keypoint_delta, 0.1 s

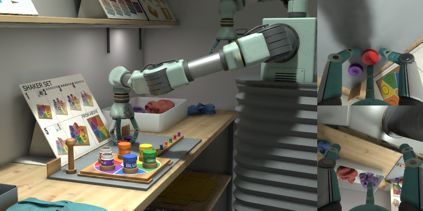R 303 141 2093, 0 100 0, -50 0 -87, 142, tips 0 -82 147, 71 41 147, -71 41 147. L -138 423 1734, 0 100 0, -63 0 -77, 54, tips 0 35 147, 30 -18 146, -30 -18 147. Base. Camera 447, 0 16 99, 100 0 0

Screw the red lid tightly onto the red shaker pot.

R500500500500500500500500500 L500499499t500500500m500500500 B500500500
